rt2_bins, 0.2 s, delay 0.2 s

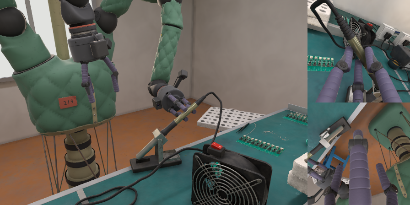R 480 -13 236, 2 14 -99, -29 -95 -14, 74. L 565 214 155, 97 -22 -5, -10 -61 78, 24. Camera 1034 -188 401, -80 49 -33, 53 85 -3

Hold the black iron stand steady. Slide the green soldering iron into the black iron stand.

0 128 128 128 128 128 128 69 127 125 125 128 128 128 254
